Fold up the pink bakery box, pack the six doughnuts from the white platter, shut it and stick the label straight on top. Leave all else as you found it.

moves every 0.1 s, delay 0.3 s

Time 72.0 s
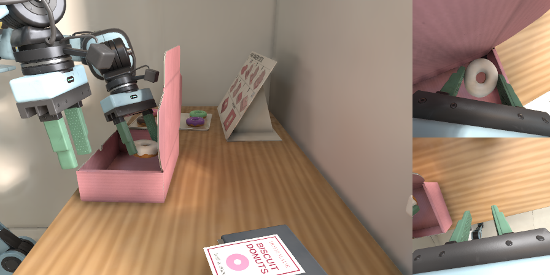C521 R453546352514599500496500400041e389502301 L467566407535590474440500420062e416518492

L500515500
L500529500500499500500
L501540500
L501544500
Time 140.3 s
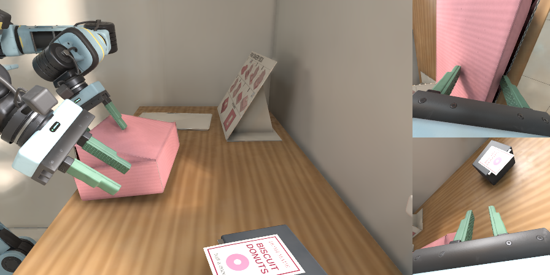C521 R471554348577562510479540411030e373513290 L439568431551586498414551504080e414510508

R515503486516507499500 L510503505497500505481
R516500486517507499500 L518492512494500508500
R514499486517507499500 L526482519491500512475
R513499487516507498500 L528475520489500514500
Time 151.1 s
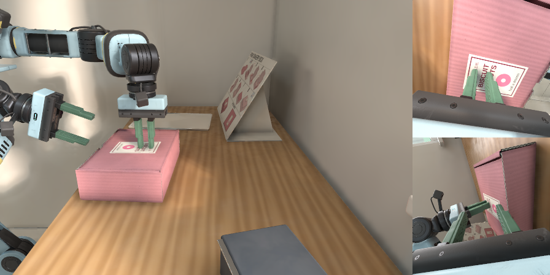C521 R432558416594534496466594502065e367588362 L462574428500600500400500505023e416514490

L492502501500500500518
L492502501
L493502501500500500517
L491502501
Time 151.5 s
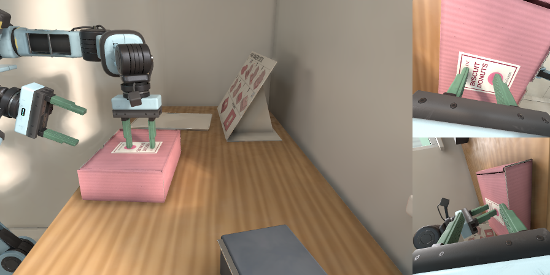C521 R430555411593537496463593502070e364590362 L458574428502600499400502505056e416514493

L494501501500500500500
hold
hold
hold
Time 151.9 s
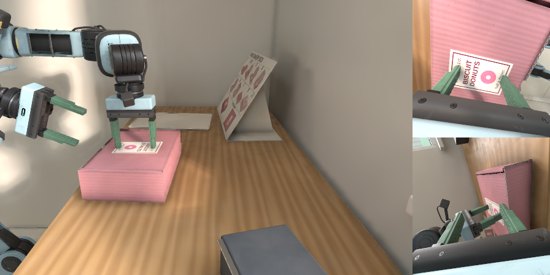C521 R430555411593537496463593502070e364590362 L456574429503600500400503505079e416514496

R500494500e497501511 L499490501
R500486500500501501500e494502523 L499479504499499500500
R500479499500501502500e494500535 L499471517497496500500
R500474499500500502500e495498543 L498470531495493500500
R500472500500500502500e500494544 L498470541494491500500
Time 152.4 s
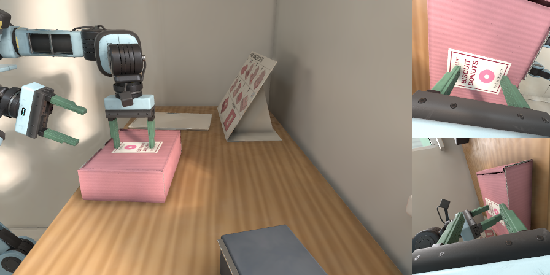C521 R430554411593537496463593502070e364590364 L455573429502600500400502505080e416513496

R500472500500500502500 L497471544494490500500
R500477499 L497470544494490501500e483488548
R500484500500500501500 L497472544494490501500e481489545
R500491500 L497471544494490500500e480491541
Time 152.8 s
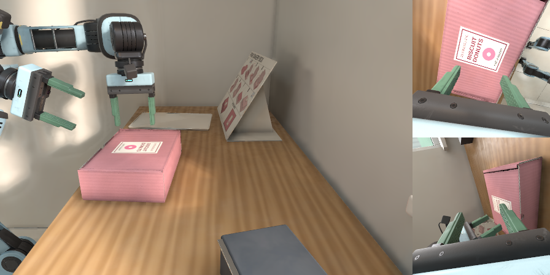C521 R430544411591540496460591503070e362589381 L454560440503600494400503495080e414508510

L497473542494490500500e479493537
L497476535495492501500
L498482527496494501500
L499491515
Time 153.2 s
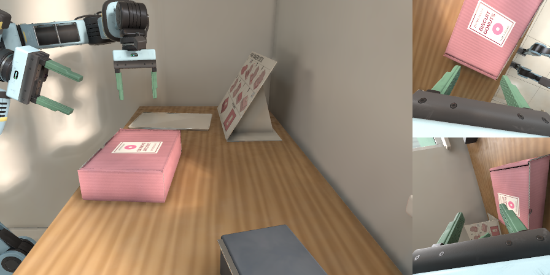C521 R430536411591542496458591503070e368585388 L453548460505599485402502480080e406503530

L500498505500499500500
hold
hold
hold
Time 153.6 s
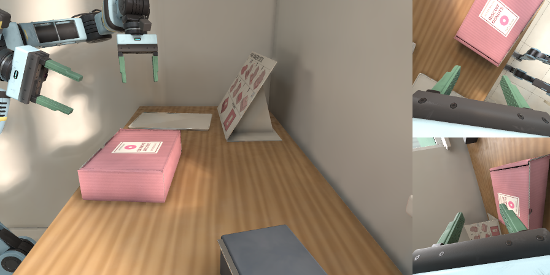C521 R430536411591542496458591503070e368585388 L452540472506598480404500471080e399502540

hold
hold
hold
hold
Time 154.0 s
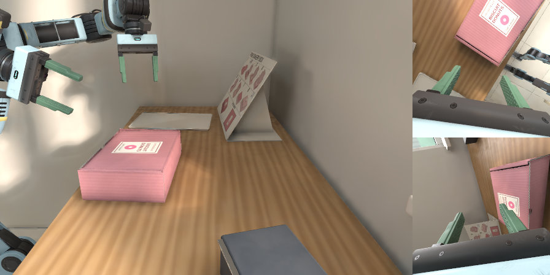C521 R430536411591542496458591503070e368585388 L452540472506598480404500470080e399502540

hold
hold
hold
hold
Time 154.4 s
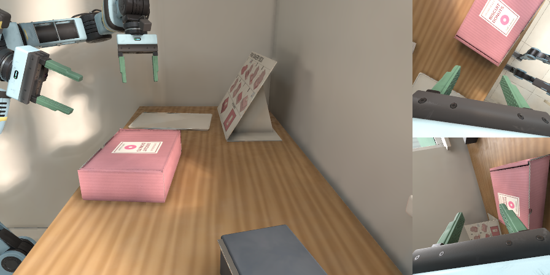C521 R430536411591542496458591503070e368585388 L452540472506598480404500470080e399502540

hold
hold
hold
hold
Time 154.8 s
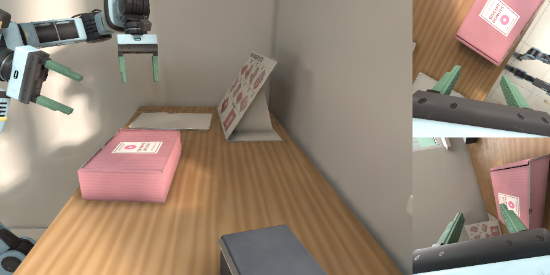C521 R430536411591542496458591503070e368585388 L452540472506598480404500470080e399502540

done
